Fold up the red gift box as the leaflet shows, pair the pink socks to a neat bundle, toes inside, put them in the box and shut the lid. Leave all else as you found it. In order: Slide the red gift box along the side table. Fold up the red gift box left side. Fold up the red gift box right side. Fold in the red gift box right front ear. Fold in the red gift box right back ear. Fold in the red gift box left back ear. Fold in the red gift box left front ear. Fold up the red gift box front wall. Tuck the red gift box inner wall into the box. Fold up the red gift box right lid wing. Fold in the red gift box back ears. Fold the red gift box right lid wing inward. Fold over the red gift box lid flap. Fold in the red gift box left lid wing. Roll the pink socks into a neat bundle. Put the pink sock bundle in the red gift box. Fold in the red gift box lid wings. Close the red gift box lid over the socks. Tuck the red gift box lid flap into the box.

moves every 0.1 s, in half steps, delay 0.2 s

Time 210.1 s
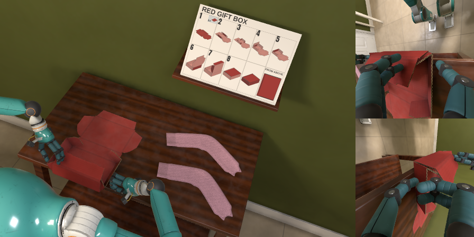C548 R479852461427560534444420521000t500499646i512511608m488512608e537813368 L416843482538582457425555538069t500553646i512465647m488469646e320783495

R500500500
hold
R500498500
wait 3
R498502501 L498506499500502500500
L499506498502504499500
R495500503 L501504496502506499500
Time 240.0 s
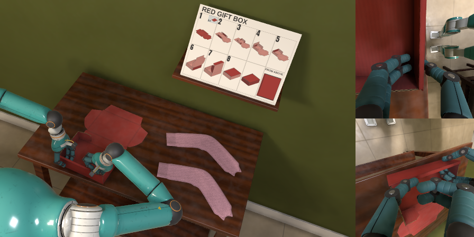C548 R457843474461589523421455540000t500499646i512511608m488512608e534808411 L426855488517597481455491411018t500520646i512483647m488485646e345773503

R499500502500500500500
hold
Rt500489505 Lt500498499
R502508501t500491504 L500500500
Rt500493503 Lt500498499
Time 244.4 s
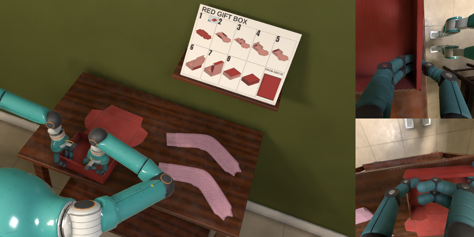C548 R463843472498600501409498541000t500502643i512511608m488512608e525798432 L426855487517597482455491411005t500514645i512492647m488492646e344773503

R494526500
R494526498t500493505
R494528498t500491506
hold
R496528499 Lt500495497i500508496
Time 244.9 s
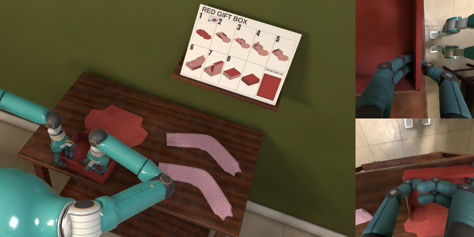C548 R462844473497600502409497541000t500507640i512511608m488512608e525799432 L426855487517597481455491411006t500514645i512491647m488492646e344773503

R496528499t500488508
R496528499t500487509
R496530499t500485509
Rt500484510
Rt500483511
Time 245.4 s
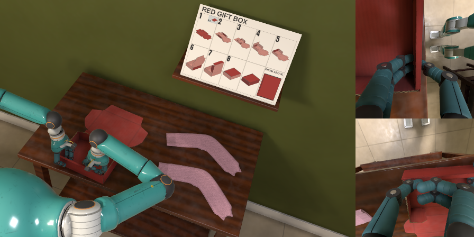C548 R462845473497600502409496541000t500509639i512511608m488512608e526799431 L426855487517597482455491411006t500514644i512491647m488492646e344774503

Rt500479513
Rt500481512
Rt500476513
R497526497t500478512 Lt500492497i500511495m500507498
R497516497t500474514 Lt500482492i500518491m500514494
R497500497496500499500t500477513 Lt500473485i500526486m500522489
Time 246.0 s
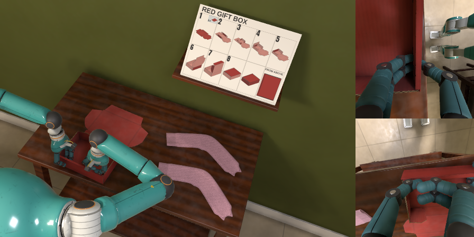C548 R462844473496600502409496541000t500507639i512511608m488512608e526799431 L426855487517597482455491411006t500514644i512491647m488492646e344774503

R501478496498502501500t500476512 Lt500472484i500526485m500523488
R511462497500504506500t500476510
R532460499503506511500t500484505
R551468503507508512500t500506498
R565482507507508512500t500517494 L501502502
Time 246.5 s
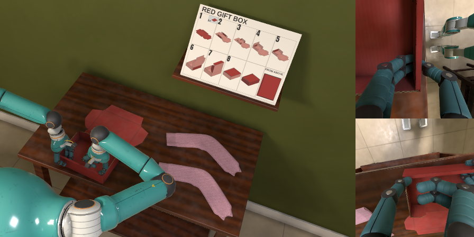C548 R463838473493600502410493542012t500483653i512511608m488512608e527797432 L426855487517597482455491411003t500513644i512492646m488493646e344773503

R565490511506508514500t500518493 L504502507
R563496521508508515500 L506502514
R560500531508508515500t500505497 L508502521
R555504538509508513500 L510502524
R552508543509508511500 L510502524
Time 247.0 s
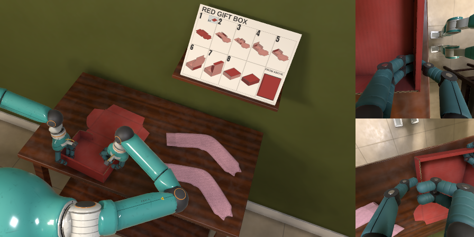C548 R479834476481598510415478548000t500498646i512511608m488512608e537793416 L427855490517597482455491411003t500513644i512493646m488493646e345773503

R551510545509508511500 L510502522
R549510546507506511500 L509500519
R546510547507506511500 L506500516
R544512549507506511500 L505502512
R541514550507506511500
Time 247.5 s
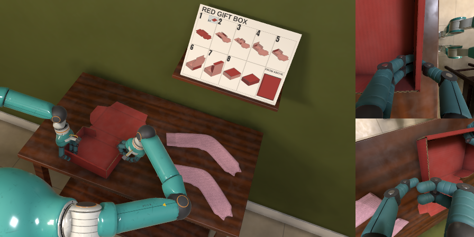C548 R493835488471594519421465551000t500500645i512511608m488512608e540794410 L429855495517597482455491411003t500513644i512493646m488493646e347774503

R541514550507506511500 L500502500502500499500
R539514551507506511500 L499504498
R536514553507506511500 L499504498505500497500
R534516554509508511500 L499502498507500496500
R532516554511508512500 L499500498507500496500
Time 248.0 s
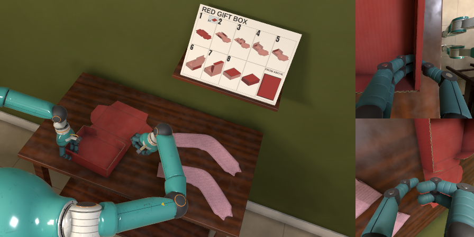C548 R504839502462589526428454553000t500500645i512511608m488512608e537797413 L430855496518597483455493411003t500513644i512493646m488493646e348775503

R529520555511508512500 L499500498507500496500
R527524556512508514500 L499500498509500497500t500473485i500526484
R523528555514508515500 L499500498509500497500
R521532554514510515500 L499500496507500496500
R519532556515510513500 L499502498507500498500e498492499
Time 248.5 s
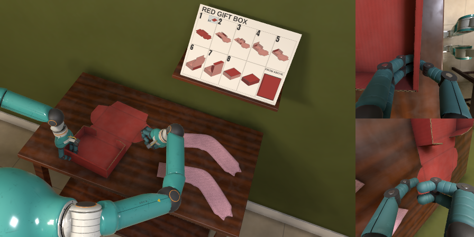C548 R512843517453580537439440552000t500500645i512511608m488512608e532802420 L429855496521597491455502411003t500513644i512492646m488493646e345774503

R515532553513508512500 L499502498507500498500e500492500
R512528543511506512500 L500502500505500497500
R507524531508506509500
R503510518
R501504504
